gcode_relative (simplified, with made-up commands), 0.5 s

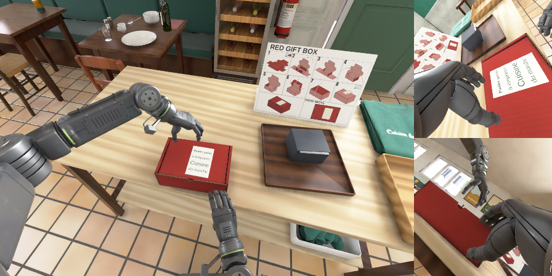R 348 -20 839, 80 19 -56, 55 13 83, 51, tips 13 8 105, 18 71 106, 3 72 105, -11 72 102, -23 74 92. L 535 66 923, 1 1 -100, -14 99 0, 61, tips 12 -3 105, 17 -76 106, 4 -76 105, -11 -76 102, -24 -78 91. Base. Head 0 50. Camera 130 0 1418, 64 0 -77, 0 -100 0

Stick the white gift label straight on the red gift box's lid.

T1 G91 G1 X-11.5 Y-82.7 Z42.0 A-0.1 B0.0 C1.6 S80.6
T1 M100 (thumb) -0.1 -11.1 -1.8
T1 M100 (index) 0.0 10.9 -1.7
T1 M100 (middle) -0.1 10.8 0.2
T1 M100 (ring) 0.0 12.6 -0.1
T1 M100 (little) -0.3 9.7 -5.3
T2 G91 G1 X-31.2 Y102.7 Z23.0 A-4.3 B-1.3 C19.0 S80.6
T2 M100 (thumb) 0.9 5.8 -0.8
T2 M100 (index) 0.1 -5.9 -0.8
T2 M100 (middle) 0.0 -6.1 0.1
T2 M100 (ring) 0.0 -6.4 0.1
T2 M100 (little) -0.2 -4.2 -2.7
